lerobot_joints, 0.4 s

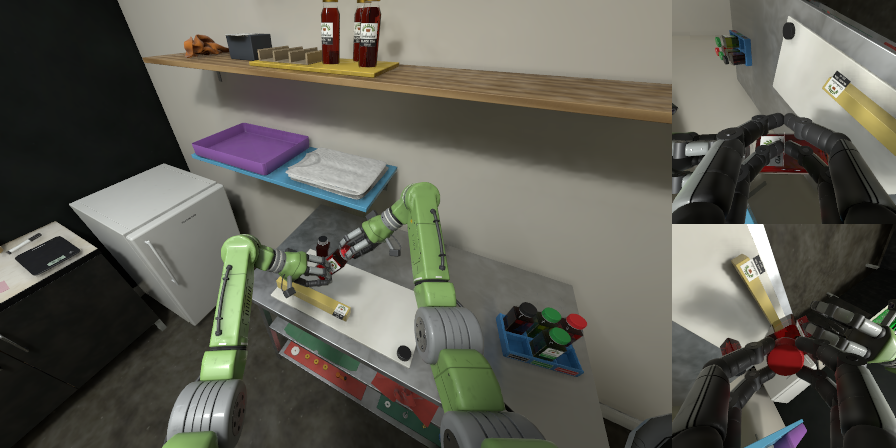R joints 3 26 45 45 97 -139 -56, 626 -60 292, 4 65 -76, -57 64 52, 21, tips 19 -17 146, 18 20 146, -18 21 146, -18 -18 146. L joints 1 -3 59 56 90 -116 -42, 572 13 246, 17 -77 -61, 10 63 -77, 0, tips 19 6 146, 18 -7 146, -18 -6 146, -18 7 146. Torso joints 771. Base. Camera 119 -3 827, 76 -2 -65, -3 -100 0
{"right_j1.pos": 2.7, "right_j2.pos": 25.6, "right_j3.pos": 45.1, "right_j4.pos": 45.1, "right_j5.pos": 97.1, "right_j6.pos": -139.4, "right_j7.pos": -56.1, "right_grip.pos": 16, "right_thumb_x.pos": 18.9, "right_thumb_y.pos": -16.6, "right_thumb_z.pos": 145.6, "right_index_x.pos": 18.4, "right_index_y.pos": 20.1, "right_index_z.pos": 146.1, "right_middle_x.pos": -18.4, "right_middle_y.pos": 20.9, "right_middle_z.pos": 145.6, "right_ring_x.pos": -18.4, "right_ring_y.pos": -17.9, "right_ring_z.pos": 145.8, "left_j1.pos": 1.3, "left_j2.pos": -3.2, "left_j3.pos": 58.7, "left_j4.pos": 55.7, "left_j5.pos": 89.9, "left_j6.pos": -116.0, "left_j7.pos": -41.6, "left_grip.pos": 0, "left_thumb_x.pos": 18.6, "left_thumb_y.pos": 6.0, "left_thumb_z.pos": 146.2, "left_index_x.pos": 18.4, "left_index_y.pos": -7.0, "left_index_z.pos": 146.2, "left_middle_x.pos": -18.4, "left_middle_y.pos": -6.1, "left_middle_z.pos": 146.5, "left_ring_x.pos": -18.4, "left_ring_y.pos": 7.1, "left_ring_z.pos": 146.2, "t1.pos": 771.1, "forward.pos": 0.0, "left.pos": 0.0, "turn_left.pos": 0.0}

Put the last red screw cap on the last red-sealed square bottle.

{"right_j1.pos": 2.9, "right_j2.pos": 25.5, "right_j3.pos": 45.2, "right_j4.pos": 45.1, "right_j5.pos": 97.4, "right_j6.pos": -139.4, "right_j7.pos": -56.1, "right_grip.pos": 5, "right_thumb_x.pos": 17.9, "right_thumb_y.pos": -0.8, "right_thumb_z.pos": 138.7, "right_index_x.pos": 19.4, "right_index_y.pos": -1.8, "right_index_z.pos": 136.6, "right_middle_x.pos": -17.4, "right_middle_y.pos": -3.0, "right_middle_z.pos": 135.6, "right_ring_x.pos": -17.4, "right_ring_y.pos": 3.2, "right_ring_z.pos": 136.7, "left_j1.pos": 0.9, "left_j2.pos": -3.4, "left_j3.pos": 59.2, "left_j4.pos": 55.9, "left_j5.pos": 88.8, "left_j6.pos": -116.0, "left_j7.pos": -40.3, "left_grip.pos": 0, "left_thumb_x.pos": 18.6, "left_thumb_y.pos": 3.8, "left_thumb_z.pos": 145.3, "left_index_x.pos": 18.4, "left_index_y.pos": -3.7, "left_index_z.pos": 144.4, "left_middle_x.pos": -18.4, "left_middle_y.pos": -2.1, "left_middle_z.pos": 144.2, "left_ring_x.pos": -18.4, "left_ring_y.pos": 3.1, "left_ring_z.pos": 144.6, "t1.pos": 771.2, "forward.pos": -0.1, "left.pos": 0.0, "turn_left.pos": 0.0}
